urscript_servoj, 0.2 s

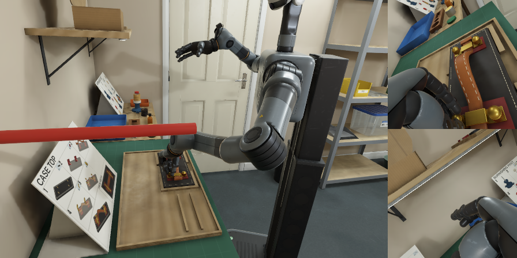R joints 9 81 21 137 -103 52 -75, 460 -119 1330, 35 85 -40, 91 -40 -5, 96, tips 17 -13 122, 29 106 123, 6 107 125, -18 107 121. L joints 13 69 -52 123 40 -37 18, 454 185 874, -1 1 -100, -72 69 1, 8, tips 17 -34 124, 25 -59 125, 6 -58 125, -13 -40 66. Torso joints 753. Base. Camera 217 1036 1440, 15 -91 -38, -98 -19 5
servoj([0.1517, 1.4065, 0.3620, 2.3825, -1.8061, 0.9150, -1.3035]) # right
rq_move(0) # right
set_thumb([0.017, -0.013, 0.122]) # right
set_index([0.029, 0.106, 0.123]) # right
set_middle([0.006, 0.107, 0.125]) # right
set_ring([-0.018, 0.107, 0.121]) # right
servoj([0.2300, 1.2022, -0.9021, 2.1403, 0.6911, -0.6491, 0.3057]) # left
rq_move(234) # left
set_thumb([0.017, -0.034, 0.124]) # left
set_index([0.025, -0.059, 0.125]) # left
set_middle([0.006, -0.058, 0.125]) # left
set_ring([-0.013, -0.040, 0.066]) # left
set_torso([0.753])
set_base([0.000, 0.000, 0.0000])

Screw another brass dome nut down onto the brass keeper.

servoj([0.1546, 1.4080, 0.3588, 2.3803, -1.8048, 0.9140, -1.3041]) # right
servoj([0.4753, 1.2869, -1.0655, 2.0857, 1.2163, -0.5769, -0.2611]) # left
rq_move(255) # left
set_thumb([0.017, -0.042, 0.121]) # left
set_index([0.024, -0.053, 0.123]) # left
set_middle([0.006, -0.055, 0.123]) # left
set_ring([-0.013, -0.040, 0.065]) # left
set_base([0.000, 0.000, 0.0001])
